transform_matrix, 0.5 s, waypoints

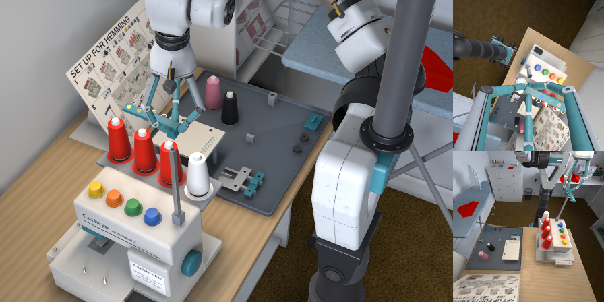R 366 40 1302, 3 2 -100, 100 -7 3, 17, tips 0 -14 199, 13 8 199, -14 8 199. Base. Camera -166 853 2243, 32 -61 -72, -89 -46 0
matrix: 0.066 0.997 0.034 0.366 0.998 -0.066 0.017 0.040 0.019 0.033 -0.999 1.302; gripper: 0.017; thumb: 0.000 -0.014 0.199; index: 0.013 0.008 0.199; middle: -0.014 0.008 0.199
base: 0.000 0.000 0.000

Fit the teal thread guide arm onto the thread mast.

matrix: 0.099 0.994 0.055 0.356 0.995 -0.100 0.013 0.061 0.018 0.054 -0.998 1.292; gripper: 0.002; thumb: 0.000 -0.012 0.198; index: 0.001 0.003 0.195; middle: -0.004 0.006 0.197
